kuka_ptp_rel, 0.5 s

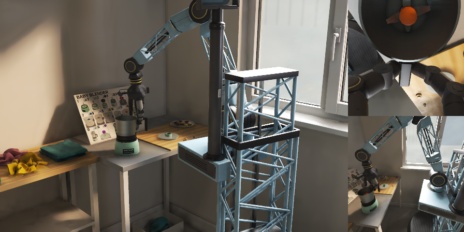R joints -5 19 25 113 -16 52 54, 579 221 197, 1 -9 -100, 96 -27 3, 14, tips 0 -20 175, 30 95 176, 0 17 177, -30 108 170. Torso joints 440. Base. Camera -1301 1129 776, 83 -49 -27, -51 -86 0

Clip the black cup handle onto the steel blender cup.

GRIP(29.3)
SET_thumb({thumb_x 0.0, thumb_y -16.6, thumb_z 3.2})
SET_index({index_x 0.0, index_y 12.5, index_z -7.0})
SET_middle({middle_x 0.0, middle_y 20.1, middle_z 4.5})
SET_ring({ring_x 0.0, ring_y 7.8, ring_z -5.9})
